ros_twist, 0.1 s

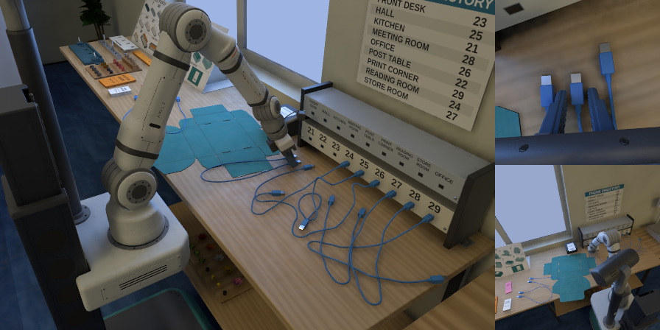R 593 9 17, 41 -11 -91, -26 -97 0, 24. Base. Camera -147 -878 745, 45 71 -55, 84 -54 0

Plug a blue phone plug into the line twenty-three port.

twist: {linear: {x: 0.000, y: 0.000, z: 0.000}, angular: {x: 0.00, y: 0.00, z: 0.00}}
gripper: {position: 0.000}
cmd_vel: {linear: {x: 0.000, y: 0.000}, angular: {z: 0.00}}
